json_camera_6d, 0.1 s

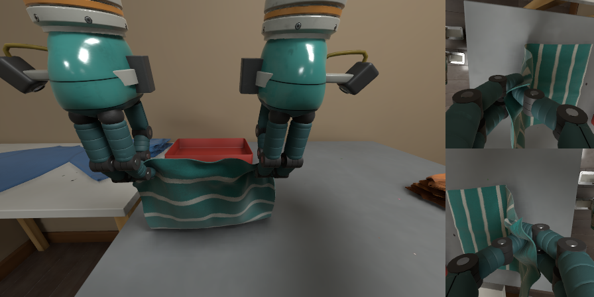R 63 26 213, -1 84 55, 4 55 -84, 0, tips 0 -4 144, 12 3 147, -12 2 148. L -113 28 204, -1 84 54, -6 -54 84, 0, tips 0 1 144, 12 -4 148, -12 -1 146. Base. Head 0 22. Camera 1080, 0 -93 -37
{"right": {"position": [0.063, 0.026, 0.213], "rotation": [0.999, -0.012, 0.037, 0.037, 0.548, -0.836], "gripper": 0.000, "thumb": [0.000, -0.004, 0.144], "index": [0.012, 0.003, 0.147], "middle": [-0.012, 0.002, 0.148]}, "left": {"position": [-0.113, 0.028, 0.204], "rotation": [-0.998, 0.018, -0.055, -0.056, -0.545, 0.837], "gripper": 0.000, "thumb": [0.000, 0.001, 0.144], "index": [0.012, -0.004, 0.148], "middle": [-0.012, -0.001, 0.146]}, "base": [0.000, 0.000, 0.000], "head": [-0.001, 0.383]}

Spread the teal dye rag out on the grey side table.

{"right": {"position": [0.063, 0.056, 0.200], "rotation": [0.999, -0.014, 0.035, 0.037, 0.511, -0.859], "gripper": 0.000, "thumb": [0.000, 0.026, 0.124], "index": [0.012, -0.023, 0.130], "middle": [-0.012, -0.025, 0.130]}, "left": {"position": [-0.112, 0.058, 0.191], "rotation": [-0.998, 0.019, -0.054, -0.056, -0.508, 0.860], "gripper": 0.000, "thumb": [0.000, -0.029, 0.123], "index": [0.012, 0.023, 0.131], "middle": [-0.012, 0.024, 0.131]}, "base": [0.000, 0.000, 0.000], "head": [-0.001, 0.383]}
